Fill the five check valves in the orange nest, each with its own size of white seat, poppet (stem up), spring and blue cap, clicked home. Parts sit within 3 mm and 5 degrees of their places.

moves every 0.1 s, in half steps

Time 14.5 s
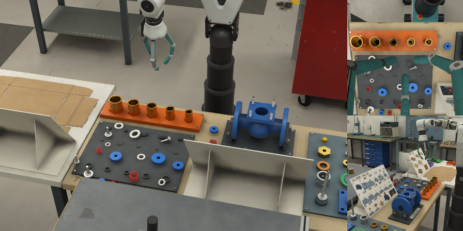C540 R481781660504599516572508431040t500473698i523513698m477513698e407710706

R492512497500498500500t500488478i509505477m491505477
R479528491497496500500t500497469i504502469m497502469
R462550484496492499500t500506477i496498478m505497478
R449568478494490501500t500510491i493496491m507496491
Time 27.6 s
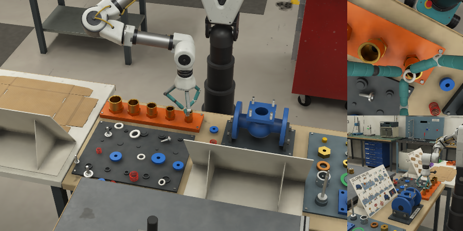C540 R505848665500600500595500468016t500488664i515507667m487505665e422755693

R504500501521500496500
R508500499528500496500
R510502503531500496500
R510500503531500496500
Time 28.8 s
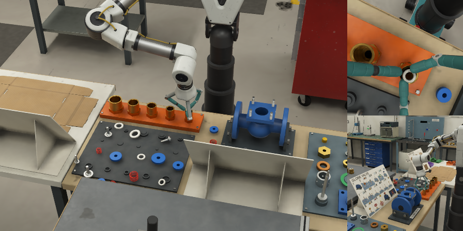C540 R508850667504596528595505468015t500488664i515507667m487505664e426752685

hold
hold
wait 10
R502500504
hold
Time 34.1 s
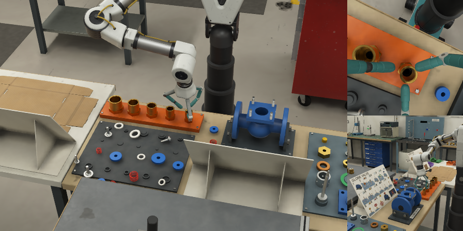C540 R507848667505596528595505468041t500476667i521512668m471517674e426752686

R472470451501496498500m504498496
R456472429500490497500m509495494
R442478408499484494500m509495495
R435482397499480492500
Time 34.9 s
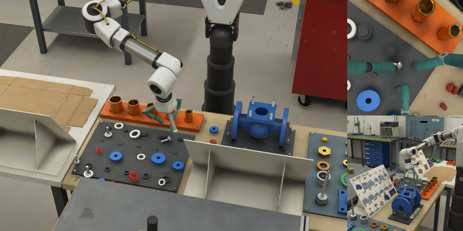C540 R488841636507596529599497487036t500476667i521512668m479513668e426743681

R431484389496478492500e526486467
R431484389496478492500e533490460
R430484388496476492500e541492456
R431484389496476492500e552496449
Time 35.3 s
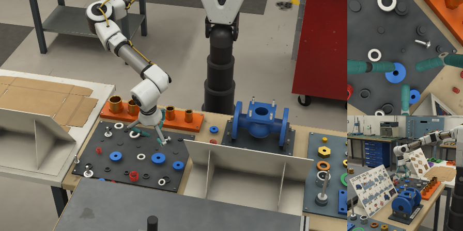C540 R474838613509595528599490503036t500476667i521512668m479513668e434740672

R430484388496476492500
R433484390496478492500
R442486408495480494500
R458488430495484496500
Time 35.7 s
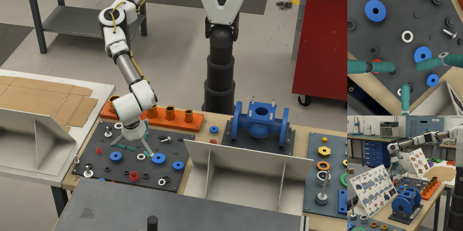C540 R464836596511595528598485514036t500476667i521512668m479513668e445741664

R476492462
R489494484
hold
hold
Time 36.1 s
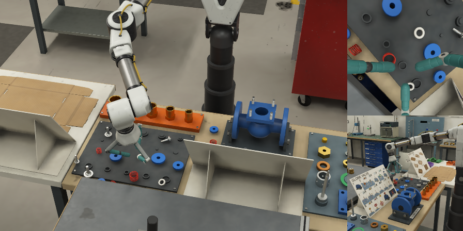C540 R461836591510596528597484518036t500476667i521512668m479513668e451741660

hold
R503496502500500500500 B500501500
B502510500
B505525500
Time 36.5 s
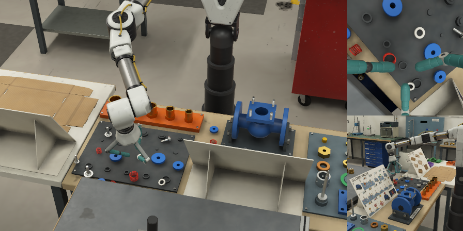C540 R461836590511596527597484519036t500476667i521512668m479513668e452741660

B508539500
B510545500
B509542501
B507529501
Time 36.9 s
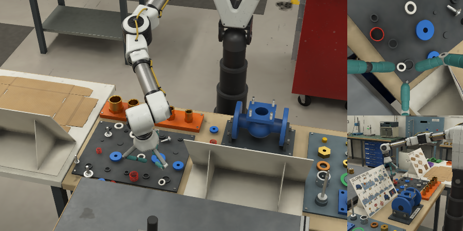C540 R479836582510596528597485519036t500476667i521512668m479513668e469741651

B503511500
hold
hold
hold
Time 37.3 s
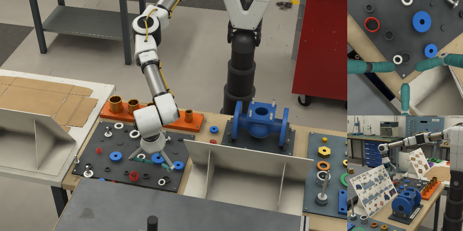C540 R480836581510596528597485518036t500476667i521512668m479513668e470741651

hold
hold
hold
hold
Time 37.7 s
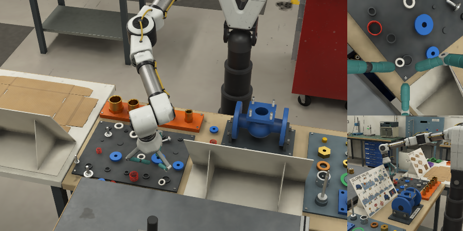C540 R480836581510596528597484519036t500476667i521512668m479513668e471741650

hold
hold
hold
R502498504 B500500500
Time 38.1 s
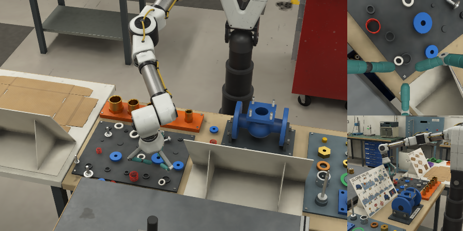C540 R480836581510596528597484519036t500476667i521512668m479513668e471741650

R505508504e509538502
R506524502e512574507
R505546504e517602508
R500560503e522606504
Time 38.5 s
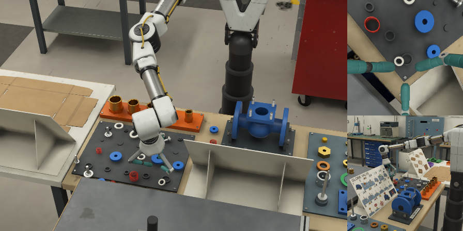C540 R481840581510596527597484519036t500476667i521512668m479513668e472751652

R500560503e522598501
R502556504e520590500
R502548504e516580499
R502540504e513574500
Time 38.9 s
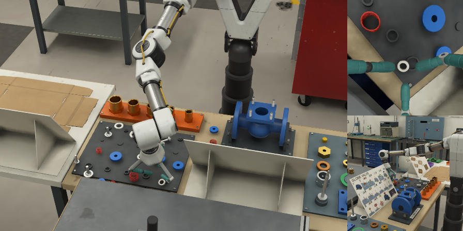C540 R481851581510596528597484518036t500476667i521512668m479513668e474768653

R503528502e510568500
Re511546499
hold
hold
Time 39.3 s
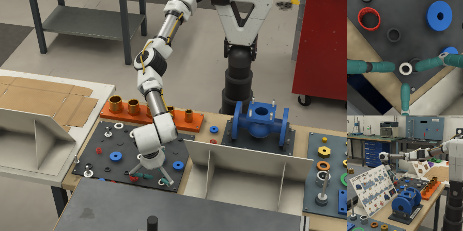C540 R481854581510596528597484518036t500476667i521512668m479513668e475777653

hold
hold
R502512501
R500524503
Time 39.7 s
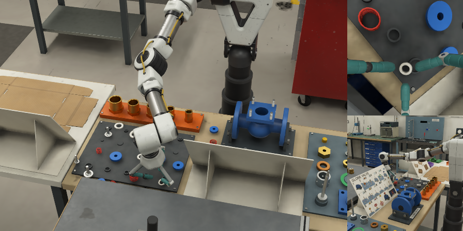C540 R481855581510596527597484519036t500476667i521512668m479513668e475777653

R500534503498500499500
R503538502
R502534504497502498500
R504528505
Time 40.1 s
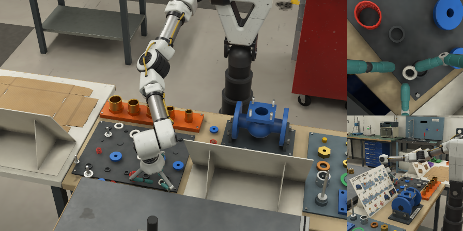C540 R481862581511596527597483518036t500476667i521512668m479513668e478779653

R502520504
R502512504497500500500
R503506502
hold
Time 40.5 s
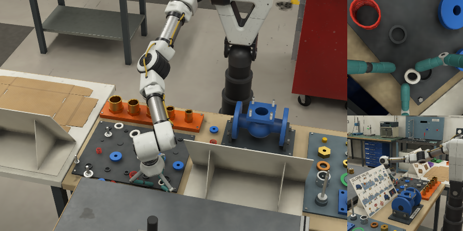C540 R480864581511596525597484518035t500477666i521512668m479513668e477781654

Rt500499502
hold
Rt500498502
R505502504
R505496504t500497502
R503486502
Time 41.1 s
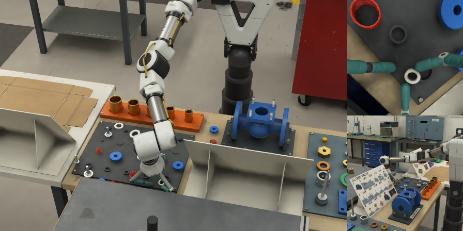C540 R481864581511596525597484518035t500476667i521512668m479513668e477781654

R503474502t500497502
R502462501t500499501
R502454501t500501500
R502456501t500502499
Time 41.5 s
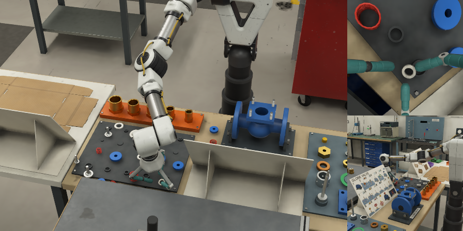C540 R480858580512596525597484518036t500475669i521512668m479513668e475780655

R502468501
hold
hold
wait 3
R502496504
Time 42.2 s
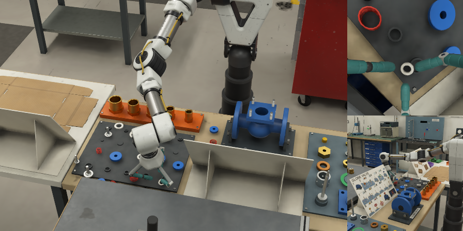C540 R480856580512596525597483518036t500476668i521512668m479513668e474779655

hold
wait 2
R503496502
R502494504
R502492504
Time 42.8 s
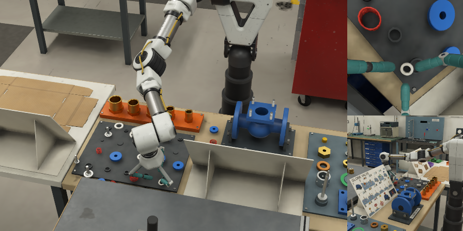C540 R480855581512596525597483518036t500476668i521512668m479513668e474779655

R502490504500502500500
R503490502503514502500
R503488502504528505500
R504488501505538509500
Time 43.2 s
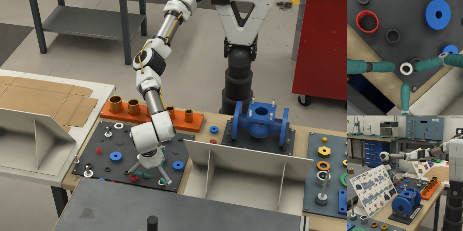C540 R480854581513596526599485508036t500476668i521512668m479513668e473779655

R505488504505540509500
R505488504507542508500
R505488504507542508500
R504490505507542508500
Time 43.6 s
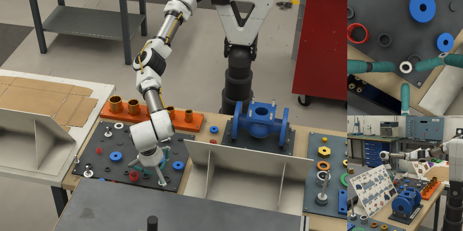C540 R481852581514596526598489485036t500476668i521512668m479513668e474779655

R506490505505540509500
R506490505505540509500
R506490505507540510500
R505490506508542509500
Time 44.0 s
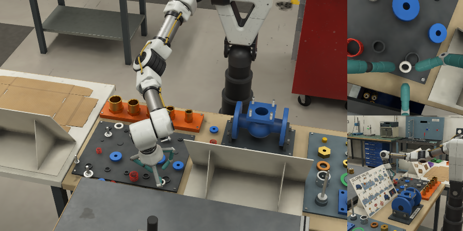C540 R481851581515595526592496461036t500476668i521512668m479513668e474780655

R507490508508542509500
R507492508507540508500
R508492506507540508500
R508492506508540509500
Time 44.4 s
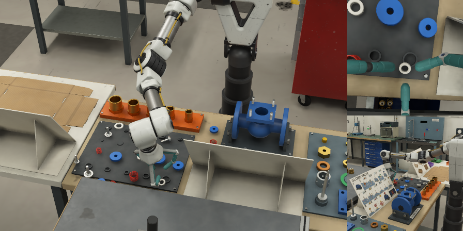C540 R482850582517595526579503439036t500476668i521512668m479513668e474781656

R508492506508540509500e501498498
R510494507508540509500
R510496507508540509500
R508500506508540509500
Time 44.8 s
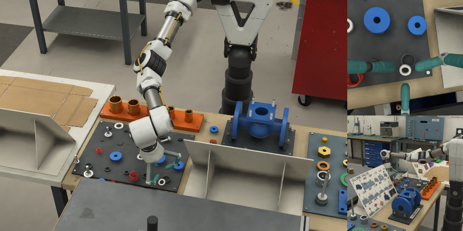C540 R483849583518595526561510421036t500476668i521512668m479513668e474782656

R508502506508540509500
R506506505508542509500
R505506506508542509500
R505506504508540509500
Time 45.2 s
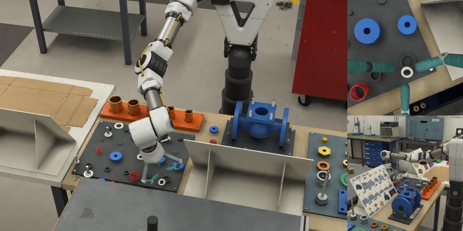C540 R484851584520594527539517409036t500476668i521512668m479513668e475784657

R505506504508540509500
R503506502510540507500
R502506504510540507500
R502506504510540510500
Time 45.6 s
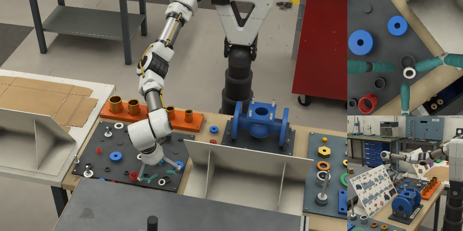C540 R485852584522594527514524404036t500476668i521512668m479513668e477785657

R503506502510540510500
R503506502510540510500
R502504501510540507500
R500502503511540509500
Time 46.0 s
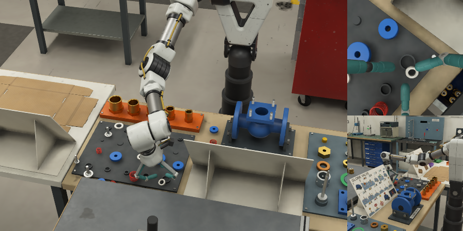C540 R485854584523593527489530405036t500476668i521512668m479513668e478786657

R503500502508538509500
R503498502507526508500
hold
hold
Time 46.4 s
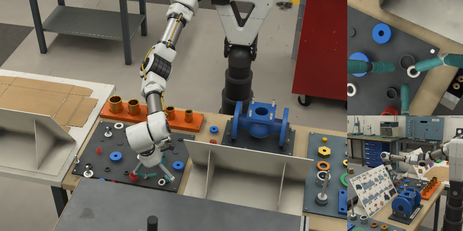C540 R485854584524593527471533410036t500476668i521512668m479513668e479786656

hold
R505516504503506502500
R506534505506510505500
R506542505510514507500
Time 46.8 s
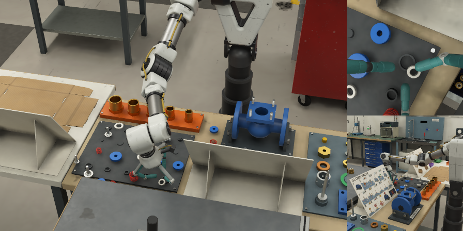C540 R485857584524593528468535412036t500476668i521512668m479513668e481786656

R508536503508516509500
R505526504508516509500
R504520505508516509500
hold
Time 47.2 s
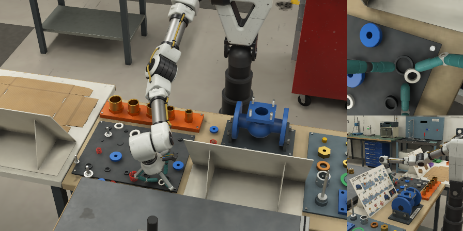C540 R485863585522592531458538418036t500476668i521512668m479513668e485784653

hold
hold
hold
R506496502t500505500i495498500m504497500
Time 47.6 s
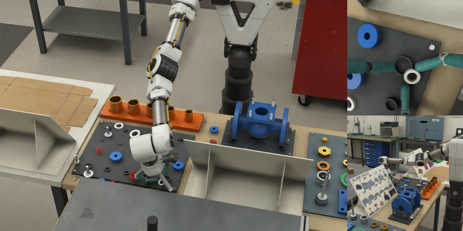C540 R485863585522592532456538419035t500476668i521512668m479512668e486784652

hold
R507496500t500505500i496498500m505497500
Rt500501499i499499499m502499499
Rt500502498i496498497m504498497
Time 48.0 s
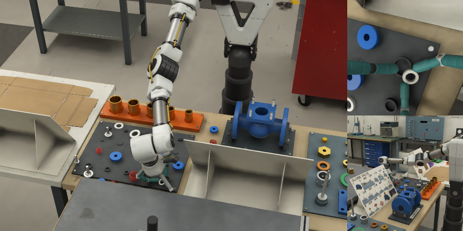C540 R486863584522592532456538419026t500482667i518510668m482509668e486784652

Rt500504497i493497496m507497496
R502492504
R502486504
R500478503
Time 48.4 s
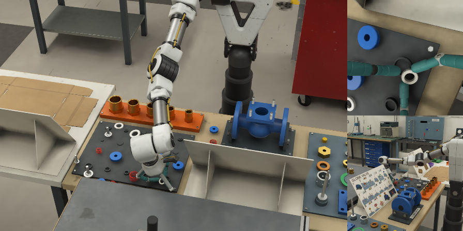C540 R486862584522592532456538419021t500486665i517508666m483508667e486784652

R502470501
R500460500500502500500
R502448501500500500500e482488501
R502426504497496500500
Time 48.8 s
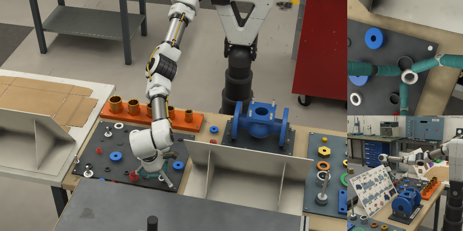C540 R485857584522592532456538419021t500486664i517508666m483508667e484783653

R502404504494492501500e457488513
R503384502490486500500e435468516
R503372502487482500500e416440514
R504366505487480500500e415422513
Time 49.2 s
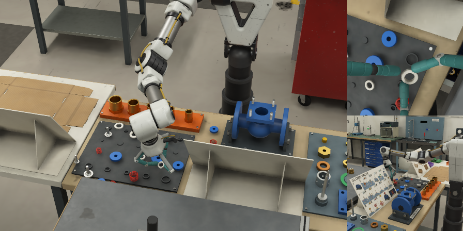C540 R485838583519594528462533414021t500486664i517508666m483508667e473779656

R507366508487478500500e424416510
R510366510487478500500e435414506
R515372517487478500500e441416511
R531406542487480500500e432432529
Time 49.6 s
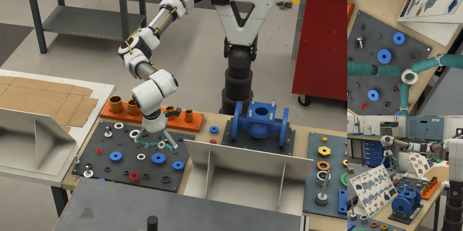C540 R486815585514597522474525407021t500486664i517508666m483508667e460765658

R550452569488480503500e425448548
R565510590488478503500e424464560
R571544595489478501500e433472562
R571566595489478501500e449496557
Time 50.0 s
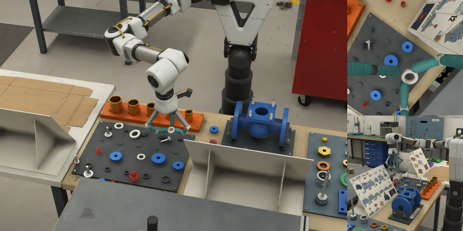C540 R495813597510598515486516402021t500486664i517508666m483508667e446757667

R571572595490478503500e464520550
R571574595490478503500
R569572594489478504500
R569572594489478504500
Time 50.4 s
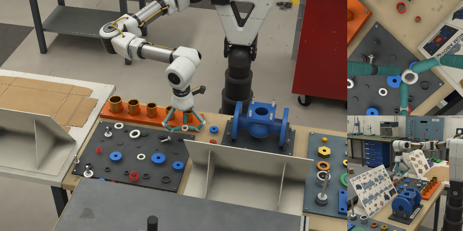C540 R507826614506599509499510400021t500486664i517508666m483508667e441762675

R569570594489478504500
R571570592489478504500
R567568590491478505500
R558558575492480504500
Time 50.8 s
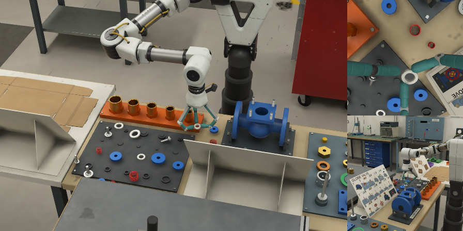C540 R518839630501600503512503401021t500486664i517508666m483508667e442770679

R545544560495486504500
R526524535496492502500
R512510517
hold
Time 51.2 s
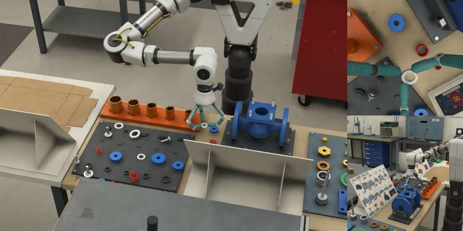C540 R523845637500600500519500402021t500486664i517508666m483508667e443775680

hold
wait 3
R501500498
hold
hold
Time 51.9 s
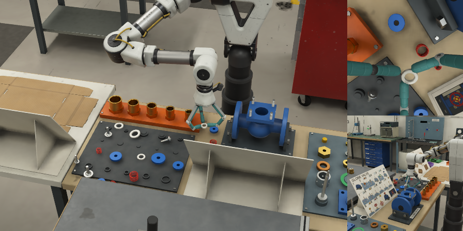C540 R523845637500600500519500402021t500486664i517508666m483508667e443775680

hold
hold
B496494500
B489483500
B481469501
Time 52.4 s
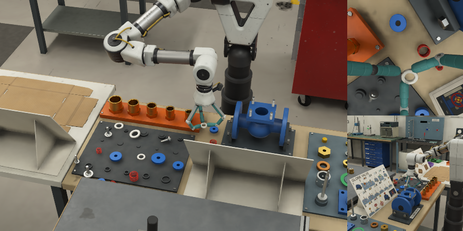C540 R521845640499600501519501402021t500486664i517508666m483508667e438775686

B475459501
B470451500
B468448500
B468449501
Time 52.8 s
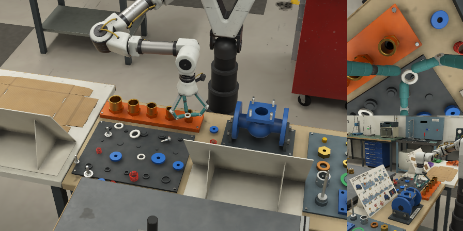C540 R505845656500600500519500402021t500486664i517508666m483508667e424775700

B470454501
B474461500
B480470500
B488481500
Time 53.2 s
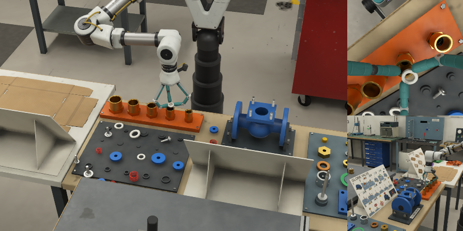C540 R489845672500600500519500402021t500486664i517508666m483508667e410776714

hold
hold
hold
hold
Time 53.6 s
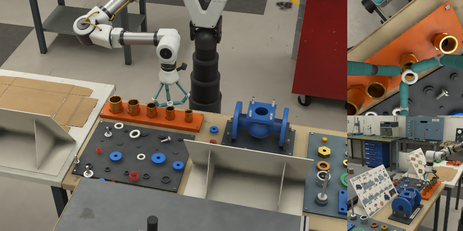C540 R490845672500600500519501402021t500486664i517508666m483508667e410776714

hold
hold
hold
hold
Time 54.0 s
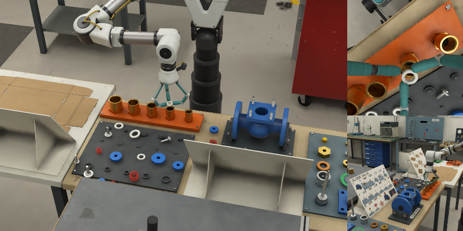C540 R489845672500600500519500402021t500486664i517508666m483508667e409775715

hold
hold
R506514502494500501500
R509528502492500501500
